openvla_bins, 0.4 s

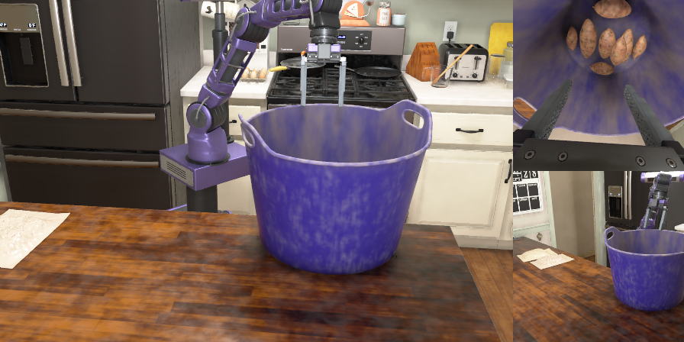R 162 -171 1345, -3 100 6, 100 3 -8, 80. Camera 707, 0 -92 -38

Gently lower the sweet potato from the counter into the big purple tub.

done
